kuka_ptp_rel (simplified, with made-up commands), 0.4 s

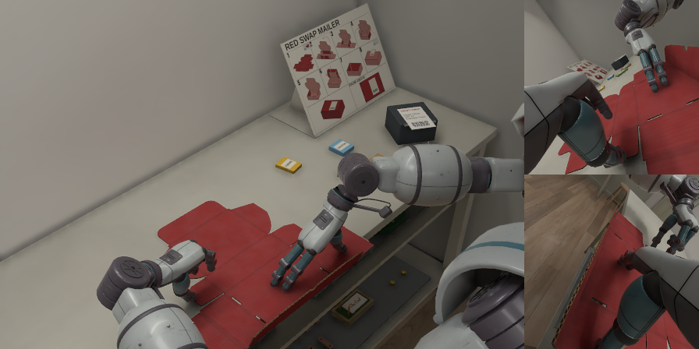R joints 64 43 -55 107 69 -61 -39, 636 -80 8, 13 -3 -99, 11 99 -2, 119, tips 24 -32 143, 34 159 137, 6 168 143. L joints 57 29 -20 78 95 -76 -72, 763 162 49, 8 -45 -89, -15 88 -45, 38, tips 20 -16 154, 22 -93 154, 8 -54 93. Torso joints 443. Base. Camera -90 835 1154, 56 -57 -60, -71 -70 0

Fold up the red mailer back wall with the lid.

R: PTP_REL {A1 0.00, A2 -0.02, A3 0.00, A4 -0.12, A5 0.09, A6 0.02, A7 -0.11}
L: PTP_REL {A1 1.12, A2 -0.47, A3 -0.64, A4 3.19, A5 -1.21, A6 0.42, A7 4.44}
L: GRIP(23.3)
L: SET_thumb({thumb_x 1.7, thumb_y -6.3, thumb_z -0.9})
